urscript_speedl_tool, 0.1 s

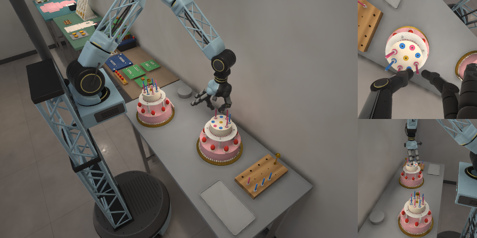R 134 794 895, -7 100 5, -91 -8 41, 19, tips 0 -22 176, 30 120 161, 0 20 178, -30 123 159. Camera 1075, -5 69 72, 100 8 0

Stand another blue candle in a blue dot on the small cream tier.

speedl(in_tool([0.076, -0.117, -0.074, 0.00, 0.00, 0.00]), a=5)
rq_move(223)
set_thumb([0.000, 0.000, 0.000])
set_index([0.000, -0.014, 0.014])
set_middle([0.000, 0.000, 0.000])
set_ring([0.000, 0.000, 0.000])
